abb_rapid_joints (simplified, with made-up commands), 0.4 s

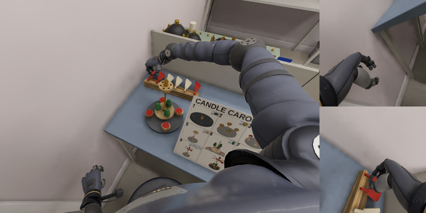R joints 82 34 -108 61 107 -27 -23, 702 -209 865, 9 -2 -100, 76 65 5, 0, tips 16 39 121, 17 53 122, 6 43 73, -10 40 65, -21 39 58. L joints -36 22 -21 114 -44 -36 64, 310 200 687, 26 2 -97, -96 -8 -26, 30, tips 15 -24 124, 23 -69 125, 7 -69 125, -10 -40 66, -21 -39 60. Torso joints 719. Base. Head -21 55. Camera 117 -26 1419, 53 -21 -82, -36 -93 0
T_ROB_R: MoveAbsJ [82.1,34.2,-108.3,61.0,107.3,-27.5,-23.4], v10, fine, tool0;
T_ROB_R: g_MoveTo 0.0;
T_ROB_R: Set_thumb [16.2,38.8,121.5];
T_ROB_R: Set_index [17.2,53.1,122.0];
T_ROB_R: Set_middle [6.2,43.5,72.7];
T_ROB_R: Set_ring [-9.8,40.4,64.9];
T_ROB_R: Set_little [-21.4,39.3,58.2];
T_ROB_L: MoveAbsJ [-36.1,22.0,-21.4,114.1,-43.9,-36.1,64.4], v10, fine, tool0;
T_ROB_L: g_MoveTo 30.1;
T_ROB_L: Set_thumb [14.7,-23.9,124.2];
T_ROB_L: Set_index [23.3,-68.9,125.4];
T_ROB_L: Set_middle [6.5,-69.1,125.3];
T_ROB_L: Set_ring [-10.1,-39.9,66.0];
T_ROB_L: Set_little [-21.3,-38.8,59.6];
Set_torso [719.0];
Set_base [0.0,0.0,0.0];
Set_head [-21.3,55.4];

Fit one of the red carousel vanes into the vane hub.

T_ROB_R: MoveAbsJ [75.7,26.0,-100.7,46.6,112.2,-30.1,-36.1], v150, fine, tool0;
T_ROB_R: g_MoveTo 6.9;
T_ROB_R: Set_thumb [15.0,31.2,124.7];
T_ROB_R: Set_index [15.7,63.0,125.6];
T_ROB_R: Set_middle [6.4,43.5,74.7];
T_ROB_R: Set_ring [-9.8,40.4,65.8];
T_ROB_R: Set_little [-21.4,39.3,59.2];
T_ROB_L: Set_thumb [14.7,-24.1,123.9];
T_ROB_L: Set_index [23.2,-69.0,125.4];
T_ROB_L: Set_ring [-10.2,-39.9,66.0];
T_ROB_L: Set_little [-21.0,-38.9,59.7];
Set_head [-21.1,55.4];
